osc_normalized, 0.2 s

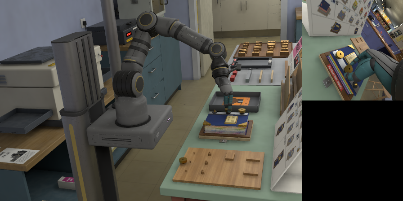R 448 -6 74, 0 0 -100, 31 -95 0, 17, tips 13 19 105, 13 60 105, 6 37 56. Base. Camera 635 -1274 588, -34 88 -34, 94 32 -10

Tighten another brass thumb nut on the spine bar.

[-0.001, 0.003, 0.002, 0.000, 0.001, 0.601, 0.56, 0.000, 0.000, 0.000, 0.000, 0.000, 0.000, 0.000, 0.000, 0.026, 0.000, 0.000, 0.000]
